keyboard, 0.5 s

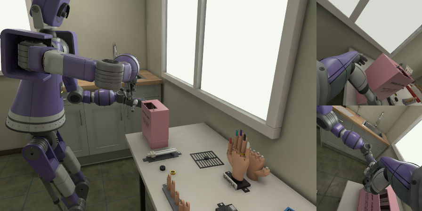R -158 342 1118, 1 100 0, -7 0 100, 17, tips 14 29 124, 24 62 125, 6 59 125, -10 43 56. L -91 459 1239, 32 26 -91, -94 0 -33, 96, tips 15 20 119, 21 -115 119, 4 -113 122, -13 -113 118. Base. Camera 607, 0 33 94, 100 0 0

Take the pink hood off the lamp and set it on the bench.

R> d3 f122 s2 e5 x15 L> d5 r102 s32 i26 e1 j9 index 0 1 1
